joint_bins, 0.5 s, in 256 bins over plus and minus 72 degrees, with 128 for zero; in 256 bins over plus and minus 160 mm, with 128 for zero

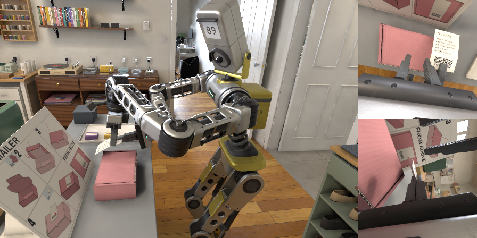R joints 78 -3 -102 99 0 -98 12, 493 101 129, 98 6 -21, 21 1 98, 0. L joints 87 37 -71 93 82 -103 57, 502 177 166, 14 1 -99, 7 -100 0, 30. Torso joints 399. Base. Camera 348 918 574, -10 -91 -40, -100 9 4

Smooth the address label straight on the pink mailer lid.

119 105 124 108 126 124 131 1 128 128 128 128 128 128 128 70 128 128 128 128
